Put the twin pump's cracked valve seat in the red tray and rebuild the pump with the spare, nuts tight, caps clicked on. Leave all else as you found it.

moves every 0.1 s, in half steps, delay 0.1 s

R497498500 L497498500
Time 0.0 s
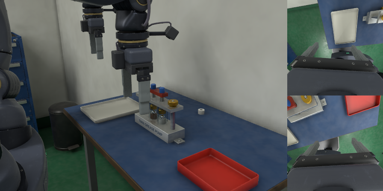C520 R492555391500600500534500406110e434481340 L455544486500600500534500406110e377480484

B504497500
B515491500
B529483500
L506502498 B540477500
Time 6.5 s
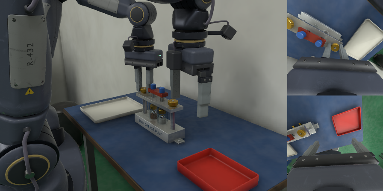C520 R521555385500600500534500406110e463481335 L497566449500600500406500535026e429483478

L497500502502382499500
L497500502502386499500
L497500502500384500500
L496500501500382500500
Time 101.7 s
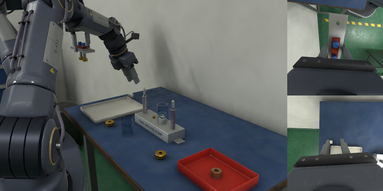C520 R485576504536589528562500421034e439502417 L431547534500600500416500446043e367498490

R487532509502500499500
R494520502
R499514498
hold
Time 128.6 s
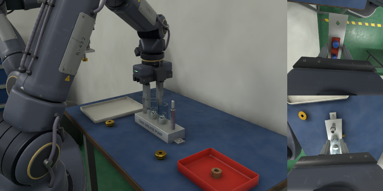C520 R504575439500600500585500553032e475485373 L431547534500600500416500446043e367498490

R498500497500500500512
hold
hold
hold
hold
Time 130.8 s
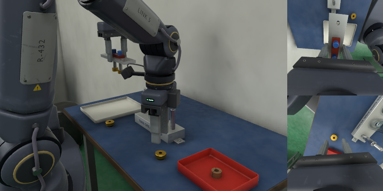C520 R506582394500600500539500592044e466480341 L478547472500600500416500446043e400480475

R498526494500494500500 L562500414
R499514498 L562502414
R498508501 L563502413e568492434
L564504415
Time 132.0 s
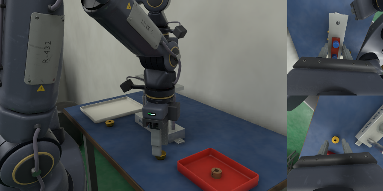C520 R506586393500600500537500593044e468481342 L507558433500600500415500447043e432479448

L497506502
hold
hold
hold
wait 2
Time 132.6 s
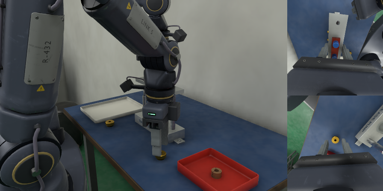C520 R506586393500600500537500593044e468481342 L507559433500600500415500447043e433479448

R498500501 L497496502
hold
R498498501
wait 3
R497500502
R498502504 L497498502
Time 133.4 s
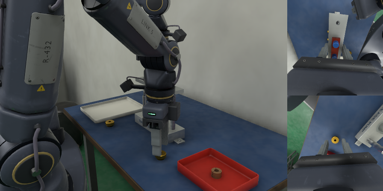C520 R506586393500600500537500593044e468481342 L507559433500600500415500447043e432479448

R498506504
R498508501 L497498502
R497508500 L497502500
R497508500 L497506500
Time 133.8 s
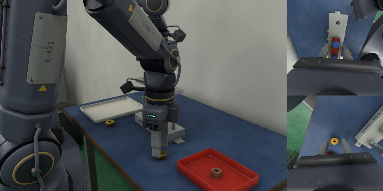C520 R506588394500600501537500593044e469481343 L507560434500600500415500447043e432479448

R499508498 L497508500
R499508498 L498508501
R498508501 L498508501
R498508501 L497506500
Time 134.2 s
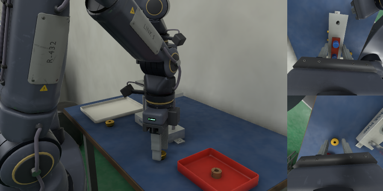C520 R506590394500600501537500593044e471482344 L507562434500600500415500447043e433480448

R497508500 L497506500
R497506500 L497506500
R498504501 L497508500
L497508500
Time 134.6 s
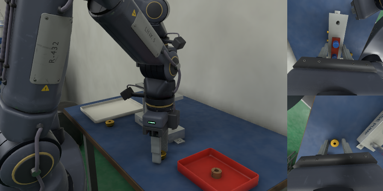C520 R506592394500600500537500593044e471482345 L507564434500600500415500447043e434480447

L498508501
R497498500 L498506501e505502489
L498506501e505502489
L497508500
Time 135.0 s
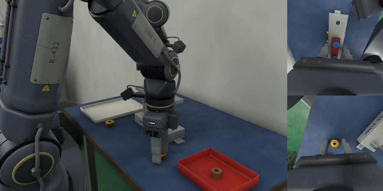C520 R506592394500600500537500593044e471482345 L507567434500600500415500447043e434480446

L498508501
L498508501
L497508500
L497510500
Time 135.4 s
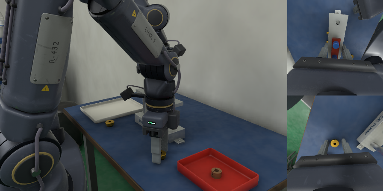C520 R506592394500600500537500593044e471482345 L507569434500600500415500447043e435480446

L497510500
L498508501
L498498501
hold
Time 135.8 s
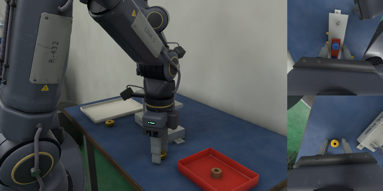C520 R506592394500600500537500593044e472482345 L507570434500600500415500447043e435480446

hold
L497498500
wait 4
L498502501
hold
L498504501
hold
hold
L500504500
L497504500
hold
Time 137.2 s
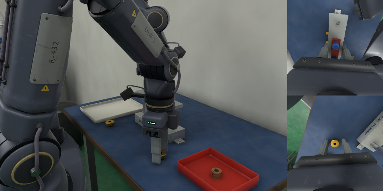C520 R506592394500600500537500593044e472482345 L507570434500600500415500447043e435480446

L497504502
hold
L497502502
L498502504
L500504503
hold
L501504502
L500504500
hold
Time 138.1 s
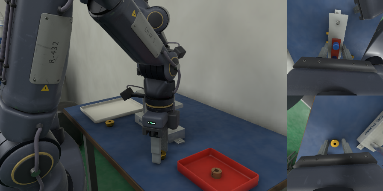C520 R506592394500600500537500593044e472482345 L507570434500600500415500447043e436481446

L499502498
L497498500
L497500500
L497502500
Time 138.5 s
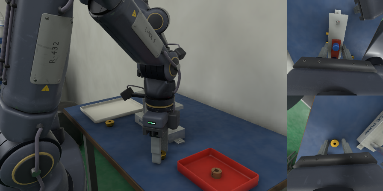C520 R506592394500600500537500593044e471482345 L507571434500600500415500447043e436481446

L497504500
L497504500497500500500
L497506500
hold
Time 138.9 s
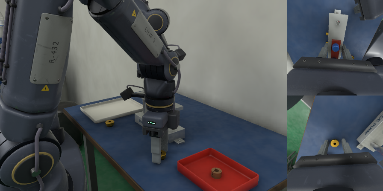C520 R506592394500600500537500593044e471482345 L507571434500600499415500447043e436481446

L498508501
L498506501500498500500
hold
L498504501
L497504500501500502500
L498498501500500500500
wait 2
L497498500
hold
R498500501500500500472 L497498500500500500513
hold
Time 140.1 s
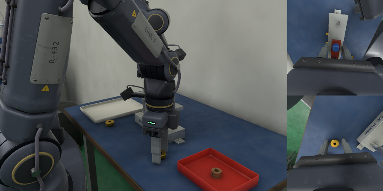C520 R506592394500600500537500593044e472482345 L507571434500600499415500447043e436481446

hold
hold
hold
hold
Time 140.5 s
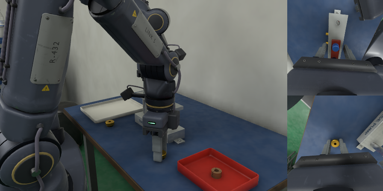C520 R506592394500600500537500593027e472482345 L507571433500600499415499447056e436481446

L498496501
L498480501
R497492500500498500500 L498464501502500499500
R497472500500492500500 L499456498
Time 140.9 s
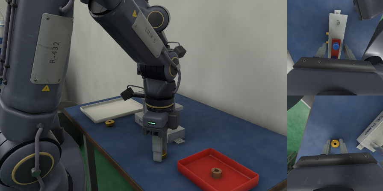C520 R506592394500600500536500593027e471482345 L507567434500600500415500447056e435480446

R500446503500480500500 L493452500
R503418508500454500500 L481448504
R506400518500430500500 L463450510
R512400533499416498500 L433466516
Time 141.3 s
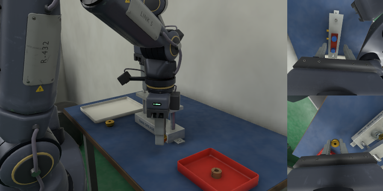C520 R507575395500600501505500600027e465481339 L503556434500600500415500447056e428478450

R519408550499406498500 L409486521
R526422570500404500500 L401508524
R531442581500410500500 L403530523
R530472577500430500500 L414552520
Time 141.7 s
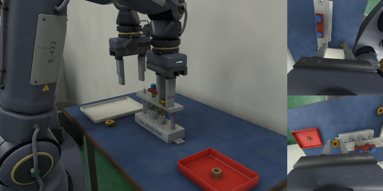C520 R512559409500600500440500580027e471482345 L483558439501600500415501447056e412477462

R525498563502450499500 L426568516
R515514538502472499500 L442580512
R506520515502488499500 L454586508
R500516503 L472578505
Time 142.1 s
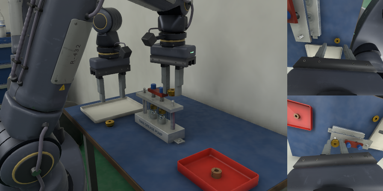C520 R516560419500600500422500563027e478484352 L470575442500600500415500447056e407477467

R499510498 L487560502e523494471
R499504498500500500500 L494540499
L497526500
L497518500
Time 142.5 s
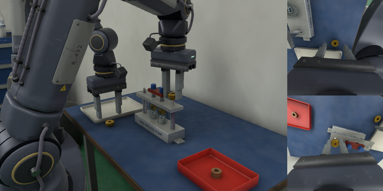C520 R516562418500600501422500563027e479484352 L469585442500600500415500447056e412476462

L499510498
hold
hold
L498498501500500500488
L498500501
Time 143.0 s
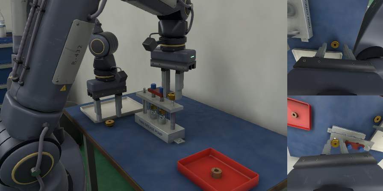C520 R516562419500600500422500563027e479484352 L469586442500600500415500447056e413476461

R499500498
L499504498
R499500498 L499508498
R499502498 L497508500
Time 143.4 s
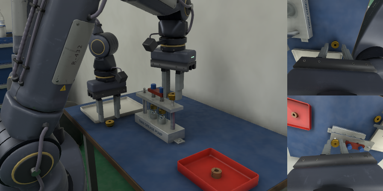C520 R516562418500600501422500563027e479484352 L469588442500600500415500447044e414476461

R499506498 L497508500
R497510500 L499508498
R497510500 L500508500
R497510500 L498508501
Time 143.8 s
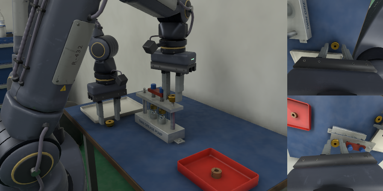C520 R516564418500600500422500563027e479485352 L469589442500600500415500447044e415476460

R498508501 L497508500
R498506501 L497508500
L499508498
L500506500
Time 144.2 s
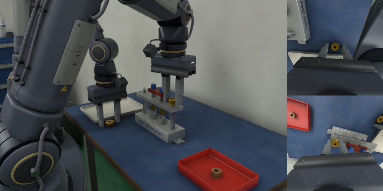C520 R516566418500600500422500563027e479485352 L469591442500600500415500447044e417476458

hold
hold
R498498501500548500500
R500498503500596500500
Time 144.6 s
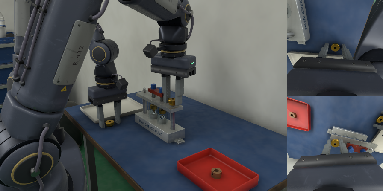C520 R516566418500600500431500572027e479485353 L469592442500600500415500447044e417476458

R500498503500614500500e483492517
R500498503500614500500
R500498503500618500500
R500498503500618500500
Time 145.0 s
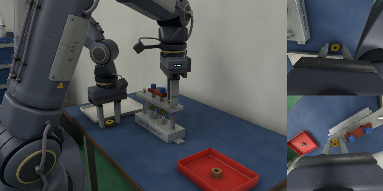C520 R516566418500600500509500600027e476483356 L469592442500600500415500447044e417477458

R498498501500618500500
R498498501502616499500
R498498501500616500500
R498498501501618502500
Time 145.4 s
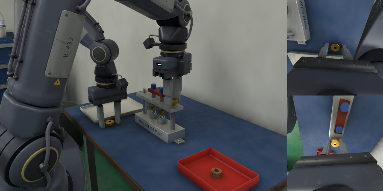C520 R516566419500600500581500558027e473482358 L469592442500600500415500447044e417477458

R497498500500618500500e480492517
R497498500500616500500
R497498500500614500500
R497498500501614502500
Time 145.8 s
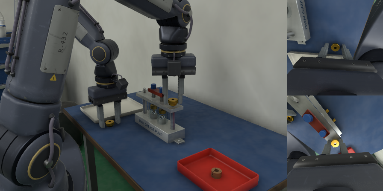C520 R516566419500600500597500475027e469480362 L469592442500600500415500447044e417476458

R497498500501614502500
R496498501500618500500
R496498501501616502500e479496522
R496498501501616502500
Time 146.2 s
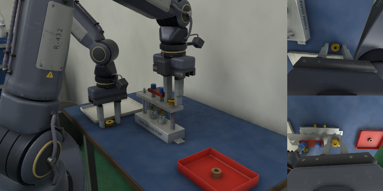C520 R517566418500600500544500410027e465480366 L469592442500600500415500447044e417476458

R494498502501616502500
R494498502501614502500
R494498502501616502500
R494498502501616502500
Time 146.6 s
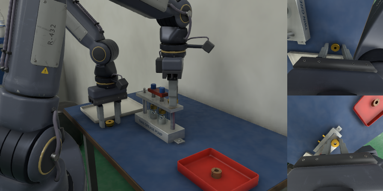C520 R517566418500600500461500408027e461479370 L469592442500600500415500447044e417476458

R494498502501616502500
R494500502503616500500e473502534
R495500503501616502500
R495500503501618502500
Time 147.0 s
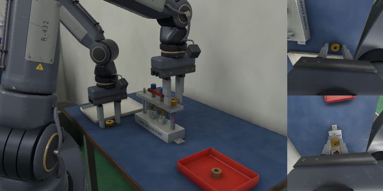C520 R516566418500600500405500470027e455480377 L469592442500600500415500447044e417476458

R495500503500616500500
R495500503500616500500
R495500503503614500500
R497500502502608499500
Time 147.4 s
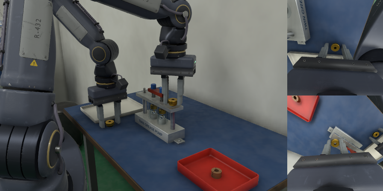C520 R516566418500600500416500554027e450481385 L469592442500600500415500447044e417476458

R497500502500566500500
R497498502501524502500
hold
hold
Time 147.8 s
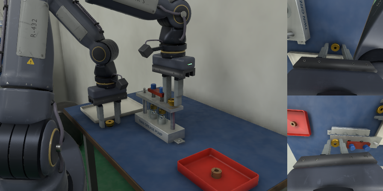C520 R516566418500600500436500576027e448483389 L469592442500600500415500447044e417476458

R497498500500500500500
hold
hold
hold
R499498498500500500500
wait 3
R499498498500500500510
R499498498500500500509
hold
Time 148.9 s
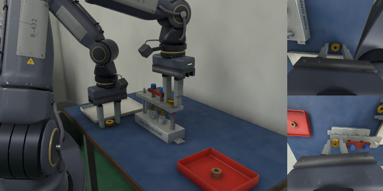C520 R516566418500600500436500577027e448483389 L469592442500600500415500447044e417476458

hold
hold
R498500501500466500500
R497500502500418500500
